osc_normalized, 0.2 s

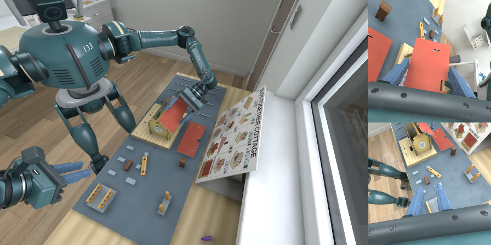R 537 -149 250, -18 69 -70, 97 26 1, 26. L 462 227 153, -7 -84 -54, -68 -36 64, 83. Base. Camera 844 -77 679, -47 45 -76, 65 76 5

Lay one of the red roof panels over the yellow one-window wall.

[0.000, 0.000, 0.000, 0.000, 0.000, 0.000, 0.54, -0.001, 0.005, -0.003, 0.004, 0.018, -0.015, -0.34, 0.000, 0.000, 0.000]
